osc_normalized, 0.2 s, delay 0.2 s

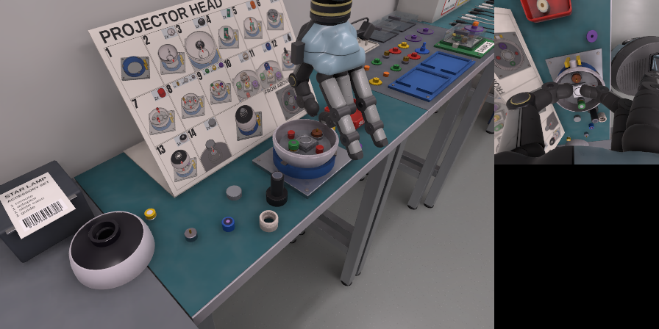R 548 -414 91, -1 0 -100, -93 36 1, 10, tips 0 -18 158, 30 119 162, 0 15 160, -30 125 157. Camera 313 72 439, 49 -57 -66, -78 -62 -4

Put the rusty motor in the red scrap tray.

[-0.007, -0.004, -0.059, 0.000, 0.000, 0.000, 0.87, 0.000, 0.000, 0.000, 0.000, 0.000, 0.000, 0.000, 0.000, 0.000, 0.000, 0.000, 0.000]
